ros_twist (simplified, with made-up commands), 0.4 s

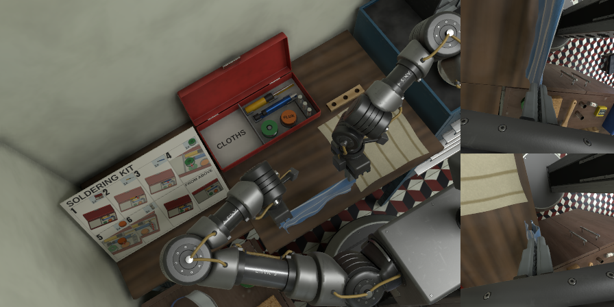R 306 88 169, -27 7 -96, -96 -1 27, 2. L 305 311 170, -27 -8 -96, -96 -2 27, 2. Base. Camera 76 415 1428, 35 -6 -94, -49 -86 -13

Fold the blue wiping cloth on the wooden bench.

right_twist: {linear: {x: -0.002, y: 0.001, z: -0.002}, angular: {x: 0.00, y: 0.00, z: 0.00}}
right_gripper: {position: 0.000}
left_twist: {linear: {x: -0.002, y: -0.001, z: 0.001}, angular: {x: 0.00, y: 0.00, z: 0.00}}
left_gripper: {position: 0.001}
cmd_vel: {linear: {x: 0.000, y: 0.000}, angular: {z: 0.000}}
